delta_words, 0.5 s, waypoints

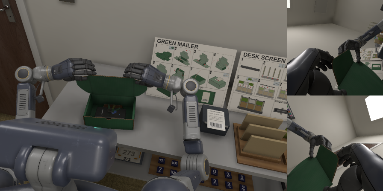R -11 594 741, -75 42 50, -61 -74 -28, 63, tips 15 8 124, 21 86 125, 4 85 125, -13 86 121, -27 88 109. L -193 595 748, 79 43 43, -58 74 34, 60, tips 15 -11 124, 21 -87 126, 4 -85 125, -12 -87 122, -28 -88 109. Base. Camera 1568, 4 68 73, 100 -6 0

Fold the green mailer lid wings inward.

R down 28 near 9 tipaway 12 ccw 1 tipright 14 open 7t497495499i501502500m500503500r500502500l500503499 L left 1 down 28 near 8 tipaway 13 cw 1 tipleft 12 open 9t496509500i501498499m500498500r500499500l500498500 B500501500
